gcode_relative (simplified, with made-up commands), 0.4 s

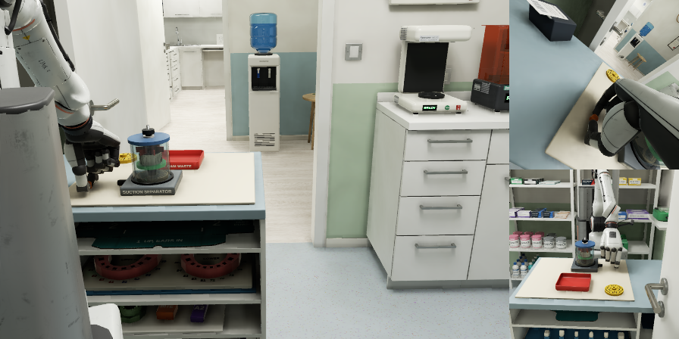R 566 -61 9, -1 0 -100, 96 -27 -1, 2, tips 25 50 154, 26 83 157, 9 64 89, -14 61 79, -31 59 72. Base. Camera -517 -143 397, 90 -29 -32, -31 -95 -1

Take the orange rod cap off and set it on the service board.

G91 G1 X0.1 Y-0.2 Z-2.8 A0.0 B0.0 C0.0 S0.0
M100 (thumb) -0.2 -1.5 0.9
M100 (index) 0.1 1.0 0.8
